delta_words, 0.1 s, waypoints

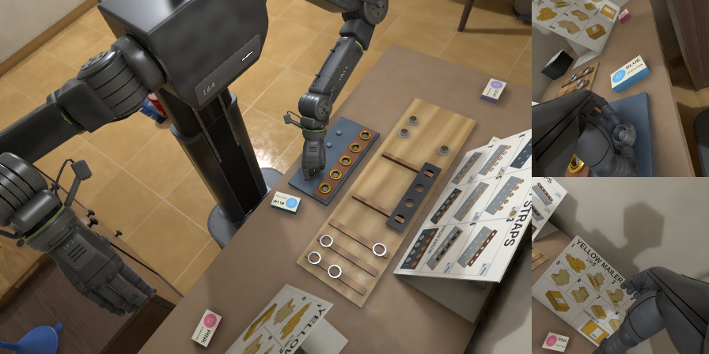R -297 495 155, 0 100 0, 73 0 -68, 81, tips 13 -10 103, 18 89 104, 3 90 105, -11 90 102, -24 88 86. L -25 894 555, -4 100 2, 14 -2 99, 18, tips 14 -17 92, 14 -58 92, 6 -38 52, -8 -36 47, -18 -35 43. Base. Camera 1690, -15 84 52, 99 17 0

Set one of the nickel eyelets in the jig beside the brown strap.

R right 0 tipaway 0 L right 1 down 3 tipaway 0 open 2t500501500i500499500m500500500r500500500l501501501 B500500500
